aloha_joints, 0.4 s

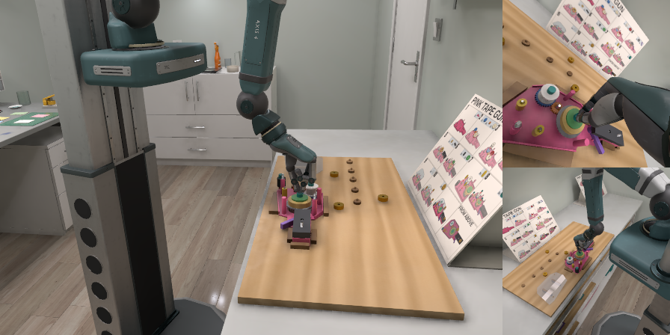R joints -4 62 128 -47 0, 466 46 80, 0 0 -100, 100 8 0, 0, tips 15 40 125, 17 52 126, 6 44 75. Torso joints 836. Base. Camera 771 -843 493, -41 84 -36, 90 43 -3
[-0.076, 1.087, 2.226, -0.820, -0.002, 0.00, 0.015, 0.040, 0.125, 0.017, 0.052, 0.126, 0.006, 0.044, 0.075, 0.836, 0.000, 0.000, 0.000]

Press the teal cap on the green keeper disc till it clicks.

[-0.073, 1.133, 2.191, -0.829, -0.004, 0.00, 0.016, 0.048, 0.122, 0.018, 0.041, 0.122, 0.006, 0.044, 0.070, 0.836, 0.000, 0.000, 0.000]
